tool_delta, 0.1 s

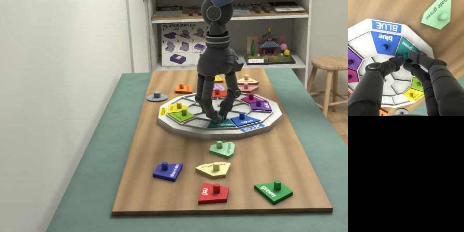R 96 448 1168, 0 100 -1, -84 0 -54, 0, tips 0 -13 176, 15 14 178, -15 3 176. Base. Camera 510, -2 36 93, 100 4 0

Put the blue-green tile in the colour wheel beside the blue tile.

R500501500500500500502t500498500i500502500m500503500 B500500500
